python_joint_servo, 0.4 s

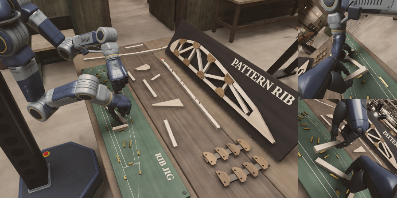R joints 28 8 16 112 31 -100 -53, 383 -345 42, 0 0 -100, 94 33 0, 2, tips 15 34 123, 16 58 125, 6 45 63, -10 42 56, -22 42 51. L joints -34 48 -21 66 37 -81 -34, 400 -240 89, 0 0 -100, 0 100 0, 2, tips 15 -35 124, 16 -58 125, 7 -45 62, -10 -43 56, -22 -42 51. Torso joints 624. Base. Camera 258 -1011 659, 28 73 -62, 93 -37 -2
right.servo_j([0.490, 0.141, 0.282, 1.951, 0.539, -1.740, -0.925])
right.gripper.move(0.002)
right.move_thumb(0.015, 0.034, 0.123)
right.move_index(0.016, 0.058, 0.125)
right.move_middle(0.006, 0.045, 0.063)
right.move_ring(-0.010, 0.042, 0.056)
right.move_little(-0.022, 0.042, 0.051)
left.servo_j([-0.590, 0.835, -0.362, 1.158, 0.653, -1.406, -0.587])
left.gripper.move(0.002)
left.move_thumb(0.015, -0.035, 0.124)
left.move_index(0.016, -0.058, 0.125)
left.move_middle(0.007, -0.045, 0.062)
left.move_ring(-0.010, -0.043, 0.056)
left.move_little(-0.022, -0.042, 0.051)
torso.move(0.624)
base.move(0.000, 0.000, 0.000)

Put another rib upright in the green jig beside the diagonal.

right.servo_j([0.493, 0.131, 0.284, 1.927, 0.541, -1.713, -0.946])
right.gripper.move(0.000)
right.move_thumb(0.017, 0.049, 0.119)
right.move_index(0.019, 0.041, 0.119)
right.move_ring(-0.010, 0.043, 0.056)
right.move_little(-0.022, 0.042, 0.050)
left.gripper.move(0.001)
left.move_thumb(0.017, -0.051, 0.118)
left.move_index(0.019, -0.042, 0.119)
left.move_middle(0.006, -0.045, 0.062)
left.move_little(-0.021, -0.041, 0.051)
